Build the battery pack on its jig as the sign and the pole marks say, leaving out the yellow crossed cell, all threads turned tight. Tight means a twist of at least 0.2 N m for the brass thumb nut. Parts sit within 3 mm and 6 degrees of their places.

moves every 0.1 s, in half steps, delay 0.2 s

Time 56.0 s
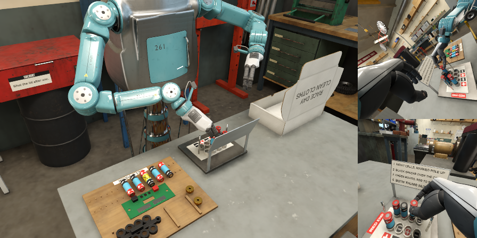C533 R536647447549582529550501413005t516533624i517563625m507544563e428608440 L571618485490592463523539589030t515476624i524431625m506431625e595584595

R500514500
R500518500t503517495m500501499
R500520500
R500518500
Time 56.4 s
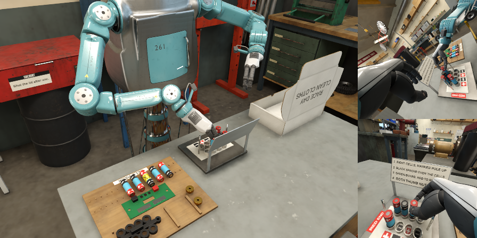C533 R536650447549582529550501413005t516533624i517563625m507544563e428609441 L571618485490592463523539589030t515476624i524431625m506431625e595584595

R500512500
hold
hold
Rt501513496i501487496
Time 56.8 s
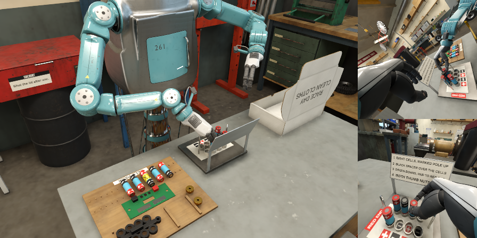C533 R536653448549582529550501413006t517533624i517563625m507545562e428611442 L571618485490592463523539589030t515476624i524431625m506431625e595584595

R500500500500502500500t500504499i500495499
Rt500499500i500501500
R500498500500498500500t500499500i501501500
R500482500498496499500t500499500i500502500
R498466499495494497500i500501500e495480481
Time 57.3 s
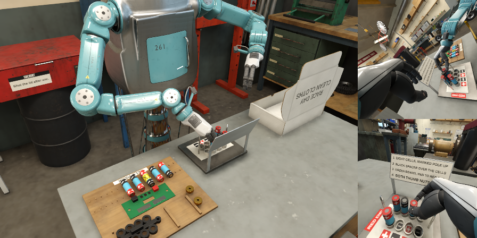C533 R536653448550582529549501413008t516531624i516564625m507545562e428611442 L571618485490592463523539589030t515476624i524431625m506431625e595584595

R486456494486478494500
R470456488476462490500t500498500i500499500m500499504
R447464479468450490500t499497500m500498507
R427472475464446491500i499500500m500498507
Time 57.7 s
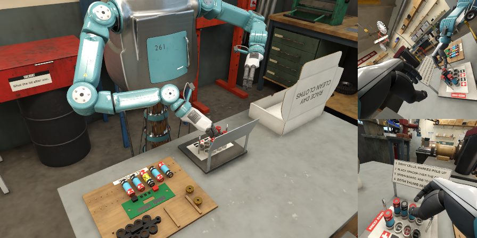C533 R535647447549582528556495417009t516531624i516566625m507545562e425607439 L571618485490592463523539589030t515476624i524431625m506431625e595584595

R407482465461444494500m500500506
R393490459459446495500m500501504
R381496454457452493500m499501503
R375504452454458492500m499500502
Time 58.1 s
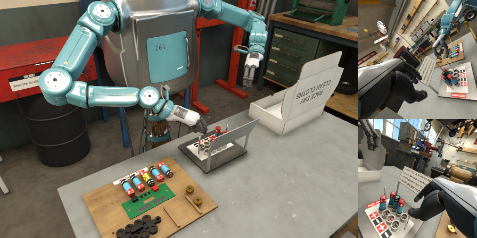C533 R520641442544587524581473448011t516528624i516565625m507543570e408591433 L571618485490592463523539589030t515476624i524431625m506431625e595584595

R373512452452464490500m500500502
R373518454447468490500
R378526457442474491500
R387528459436478495500
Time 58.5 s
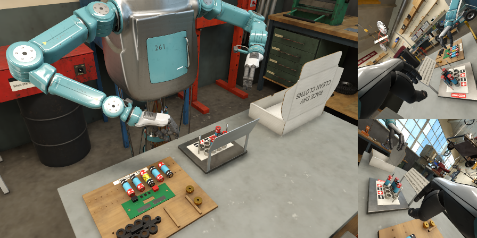C533 R494641431544590507589457488011t516528624i515565625m506543573e390573436 L571618485490592463523539589030t515476624i524431625m506431625e595584595

R400530461435480497500
R413532464434482500500
R426538464433484504500
R437540468433484506500
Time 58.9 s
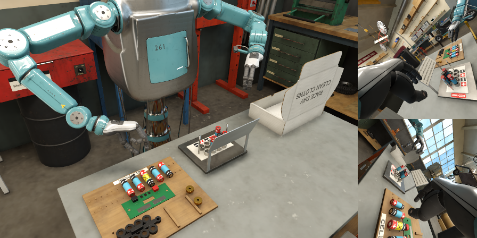C533 R472646423549585480587455519011t515528624i515565625m507543574e378567445 L571618485490592463523539589030t515476624i524431625m506431625e595584595

R453544472438484509500
R470546475444484509500
R488542480460488507500
R500534485478494504500
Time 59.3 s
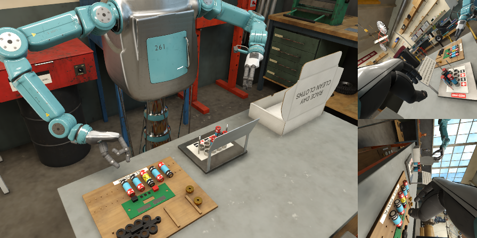C533 R456654414551566445584477550011t515528624i515565625m507543574e377567446 L571618485490592463523539589030t515476624i524431625m506431625e595584595

R502518491
R501506498
hold
hold
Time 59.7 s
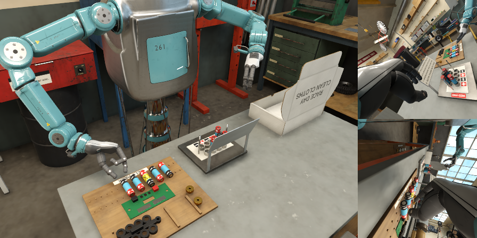C533 R455661410552557436581490558011t515528624i515565625m507543574e379573445 L571618485490592463523539589030t515476624i524431625m506431625e595584595

R507510496501502502500
R512520490
R511524489500502500500
R508524490500502500500
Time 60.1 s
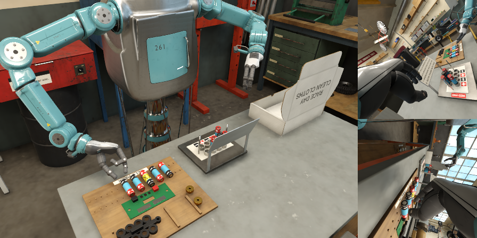C533 R455662410552557436581491557011t515528624i515565625m507543574e380574445 L571618485490592463523539589030t515476624i524431625m506431625e595584595

R508524490
R506522492
R503512495
hold
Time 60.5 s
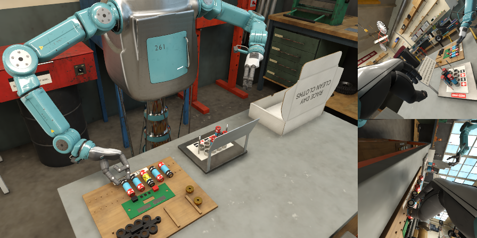C533 R458667407551557436582491556011t515528624i515565625m507543574e383579444 L571618485490592463523539589030t515476624i524431625m506431625e595584595

Ri500501500
R502502499
Rt500503500i500498500
Rt500505500i500496500
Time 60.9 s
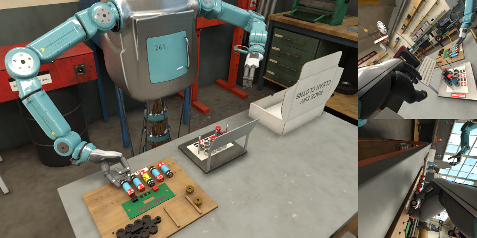C533 R458668407551557436582491556011t515528624i515565625m507543574e383580443 L571618485490592463523539589030t515476624i524431625m506431625e595584595

Ri500496500
Rt500502499
Rt501509497i502491497m500500498
Rt502516495i503484494m500500497
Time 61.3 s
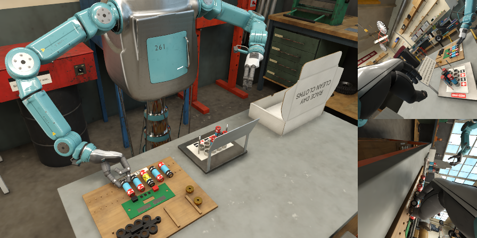C533 R458668407551557436582491556008t515530625i515563626m507543574e384580443 L571618485490592463523539589030t515476624i524431625m506431625e595584595

Rt502519494i503482493m500500497
Rm500500497
R498498501m500500497
R498482501m500500497
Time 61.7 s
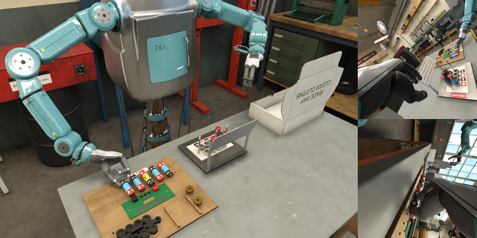C533 R458668407551557436582491556006t515531624i516561625m507544571e384580443 L571618485490592463523539589030t515476624i524431625m506431625e595584595

R502462499502502501500m500500497
R511450503518508503500
R523448508537516506500m500500497
R539444514550524507500
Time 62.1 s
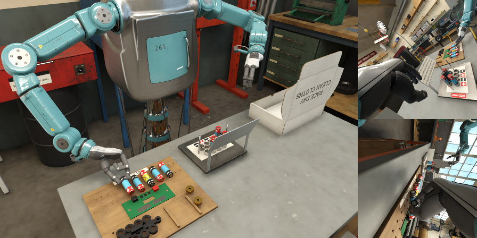C533 R458663407549559436583490555006t515531624i515561625m507544567e382577444 L571618485490592463523539589030t515476624i524431625m506431625e595584595

R553440521555530505500m500500497
R566440528557534503500
R573440532556538501500
R580442536556540499500m500501499
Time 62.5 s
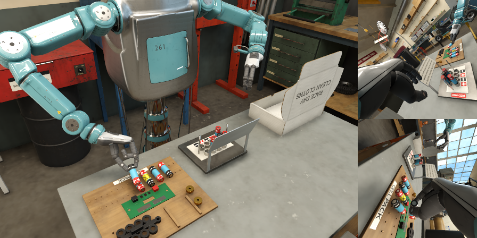C533 R465654410538579451591479537006t515531624i515561625m507544565e380569444 L571618485490592463523539589030t515476624i524431625m506431625e595584595

R586444541555542497500
R591446543552544494500
R595448544549546491500
R600452547549546489500
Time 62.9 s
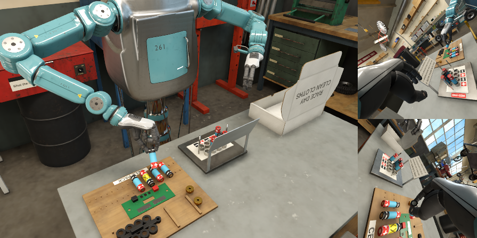C533 R484640420527594481595471493007t515531624i515561625m507545563e383570441 L571618485490592463523539589030t515476624i524431625m506431625e595584595

R605458550548546487500
R606470552548546485500
R603484550549546482500e593588497
R596508548550544484500
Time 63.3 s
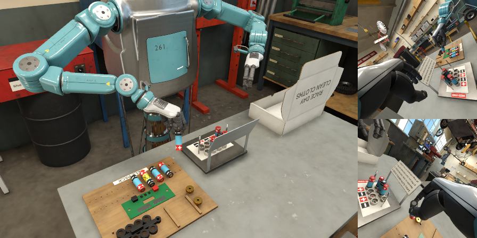C533 R506631431533594505584473452007t515531624i515561625m507545563e395584436 L571618485490592463523538589030t515476624i524431625m506431625e595584595

R584532543548544487500
R563562532542540495500
R541578520534534501500
R520570511519520503500
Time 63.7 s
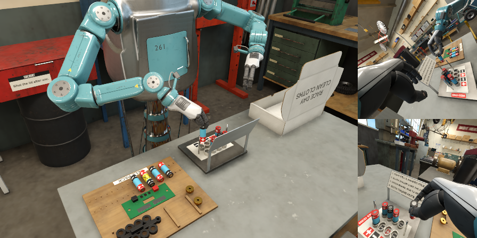C533 R527634441548585524561488421007t515531624i515561625m507545563e414603438 L571618485490592463523538590030t515476624i524431625m506431625e595584595

R505550505507508502500
R498526501
hold
hold
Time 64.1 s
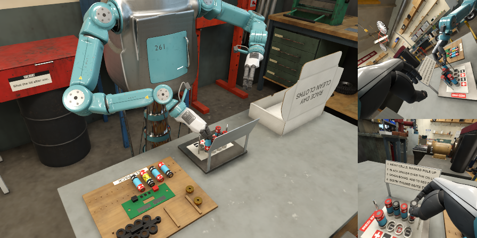C533 R530647443549582529550500413007t515531624i515561625m507545563e421613445 L571618485490592463523539589030t515476624i524431625m506431625e595584595

hold
R504500501500502500500
R507504504
R505506503
R501508502e501496496
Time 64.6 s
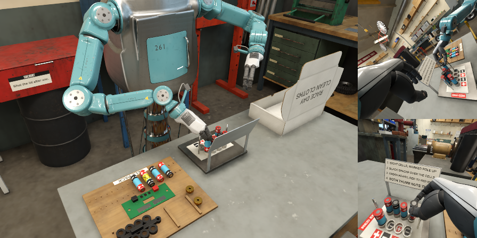C533 R531648443550582528550500413007t515531624i515561625m507545563e421613446 L571618485490592463523539589030t515476624i524431625m506431625e595584595

R500512500e499496498
R499516498
R500520500
R501520502
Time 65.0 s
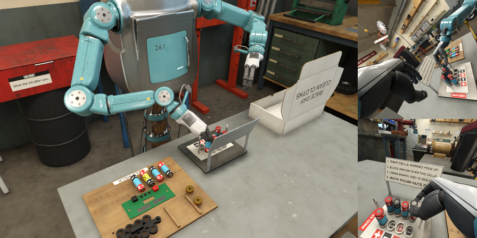C533 R531649444550582528549500413007t515531624i515561625m507545563e422614446 L571618485490592463523539589030t515476624i524431625m506431625e595584595

R500514500
hold
hold
hold
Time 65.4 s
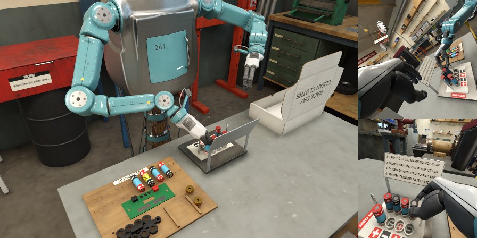C533 R531653444550582528549500413007t515531624i515561625m507545563e422615447 L571618485490592463523539589030t515476624i524431625m506431625e595584595

Rt501510497i501491497
Rt500499500i500499500
Ri500501500
R500496500t500499500i500501500
R500482500500498500500t500499500i500501500
R498464501498496499500
R487448497486484495500
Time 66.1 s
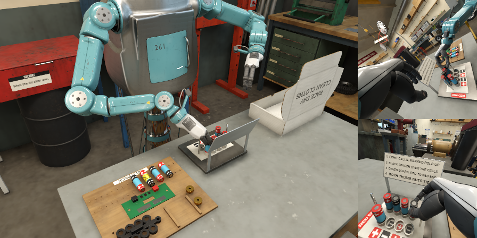C533 R531653444550582528549500413010t515529624i515563625m507545563e422615447 L571618485490592463523539589030t515476624i524431625m506431625e595584595

R473438491474472495500m500499503
R450446483464462497500t500499500i500501500m500497504
R432462477459456503500m500499507
R415480471458454507500i500501500m499500505
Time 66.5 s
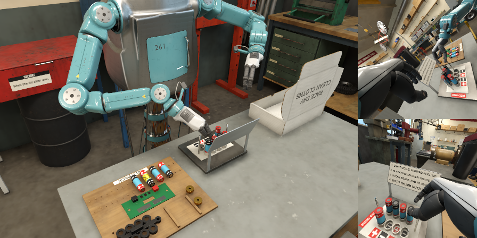C533 R528643443549584525559490420010t515529624i515564625m507544564e417609443 L571618485490592463523539589030t515476624i524431625m506431625e595584595

R406492468460454511500i500501500
R399504466458454512500m500500502
R397514464458454512500m500500502
R397522466457456510500m500500502
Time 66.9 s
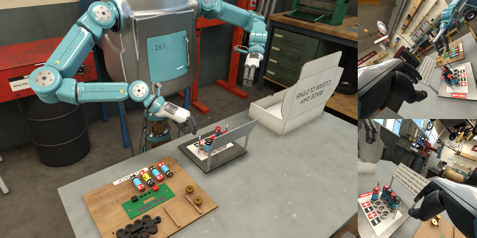C533 R511638437538592512582473449011t515528624i515565625m506543570e400592437 L571618485490592463523539589030t515476624i524431625m506431625e595584595

R399528466454458506500m500500502
R406532468454458505500m500500502
R413534470451460503500m500501502
R422536472449462502500
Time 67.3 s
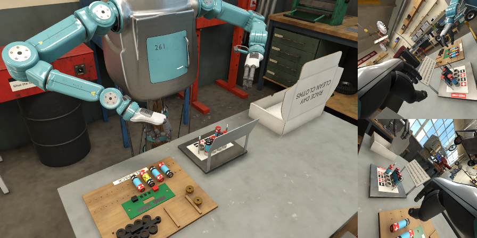C533 R488642429530595492594469487011t515528624i515566625m506543572e386574440 L571618485490592463523539589030t515476624i524431625m506431625e595584595

R427540477449464502500
R438540480448464500500
R447540479448466500500
R461538480450470499500
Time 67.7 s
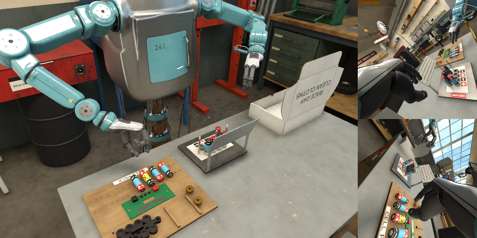C533 R471649422534588467593473525012t515528624i515566625m506544574e379567444 L571618485490592463523539589030t515476624i524431625m506431625e595584595

R475538484456476500500
R490532488468484498500
R499526490483490498500
R503516495
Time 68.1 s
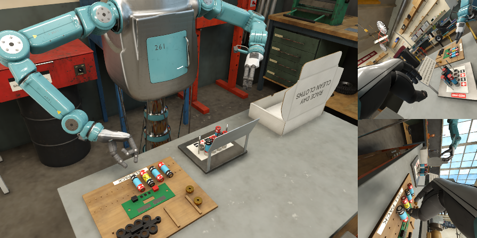C533 R463657417544572447584487552012t515528624i515566625m506544574e379569445 L571618485490592463523539589030t515476624i524431625m506431625e595584595

hold
R502500499
hold
R501500498
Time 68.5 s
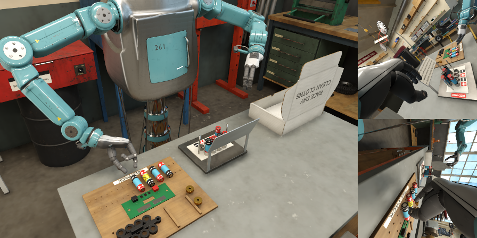C533 R463660416547568444582490557012t515528624i515566625m506544574e380573444 L571618485490592463523539589030t515476624i524431625m506431625e595584595

R506510492
R513520486
R514526484
R511526487
R508524490
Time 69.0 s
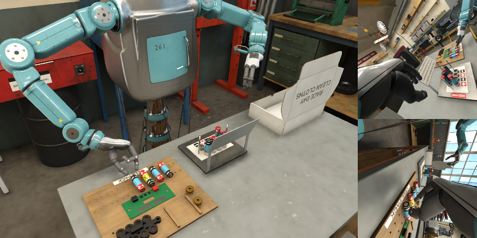C533 R464663414547568444582490557012t515528624i515566625m506544574e381575444 L571618485490592463523539589030t515476624i524431625m506431625e595584595

R506520492
R503512495
hold
hold
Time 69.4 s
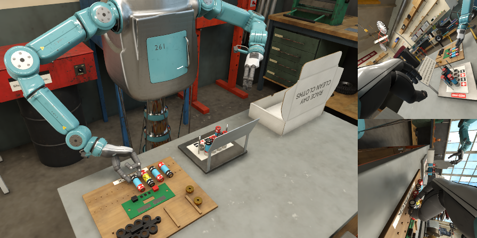C533 R466668412547568444582490557012t515528624i515566625m506544574e384580442 L571618485490592463523539589030t515476624i524431625m506431625e595584595

hold
Rt500504500i500496500
R500502500500502500500
Rt500504500i500496500
R500500500498500501500t500503499i500497499
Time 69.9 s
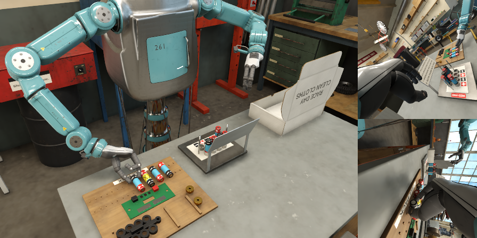C533 R466668411547568444582490556009t515530624i515564625m506544574e385580442 L571618485490592463523539589030t515476624i524431625m506431625e595584595

Rt501510497i502490497m500500498
R502500499500500500500t502517494i503483494m500500497
Rt502518494i503482493m500500497
R500498500t502518494i503481493m500500497
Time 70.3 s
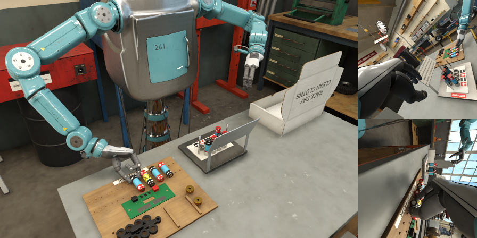C533 R466668411547568443582491556007t515531624i516562625m506544573e384580443 L571618485490592463523539589030t515476624i524431625m506431625e595584595

R500482500m500500497
R502464499502500501500i503482494m500500497
R507454504518508503500m500500497
R515456510535520505500
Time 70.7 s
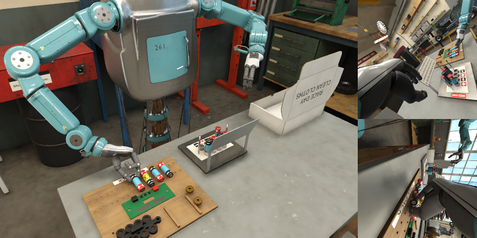C533 R466666412547568443582490556006t516532624i516562625m507544569e384579443 L571618485490592463523539589030t515476624i524431625m506431625e595584595

R528458517547528506500m500500497
R536458525554532506500
R546460533555538505500m500500497
R549462536555542504500
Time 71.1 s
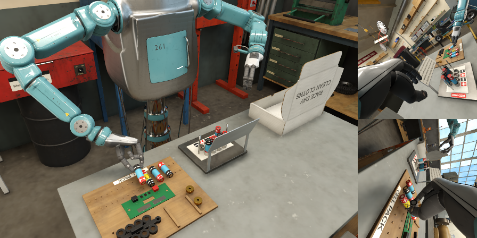C533 R470657415536583457590481539006t516532624i515562625m507544566e383572442 L571618485490592463523539589030t515476624i524431625m506431625e595584595

R555462541553544504500
R560464546550544507500m500501499
R568466550545548506500
R571466555542552503500
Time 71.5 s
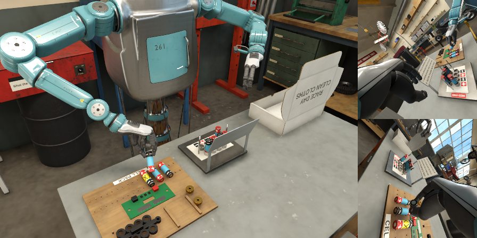C533 R480650424524596484597476501006t516532624i515562625m507544564e386569438 L571618485490592463523539589030t515476624i524431625m506431625e595584595

R574466558537556500500e550540478
R576468558534558495500e562548477
R574474556529560486500e566560484
R568478552526560480500e567572496
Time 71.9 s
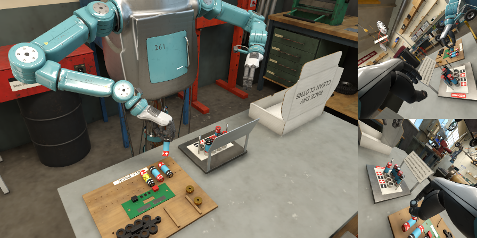C533 R496643436520598505589484458006t516532624i515562625m507545563e394575434 L571618485490592463523539589030t515476624i524431625m506431625e595584595

R562482545525558477500
R555490541526558472500
R549496534525556470500
R545500527523556471500
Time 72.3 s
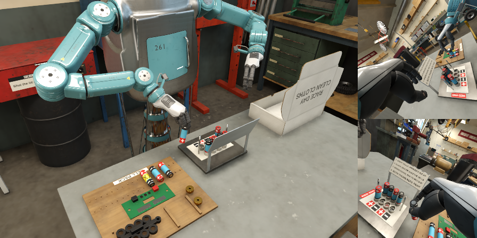C533 R511638447538592511561484422006t516532624i515562625m507545563e408589432 L571618485490592463523539589030t515476624i524431625m506431625e595584595

R539504522524558473500e562576543
R536508517522556475500e563568547
R527512509517550481500e553556548
R519516503515542486500e543544542
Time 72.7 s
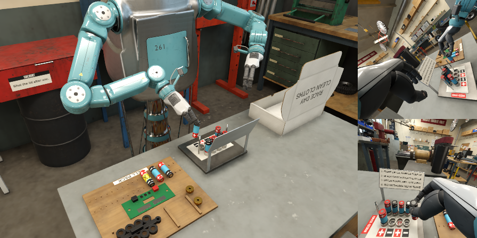C533 R521638452560580505520491402006t516532624i515562625m507545563e421607439 L571618485490592463523538589030t515476624i524431625m506431625e595584595

R512514499508528492500
R508512498503520497500
R504514499501530498500
R501520504500544500500
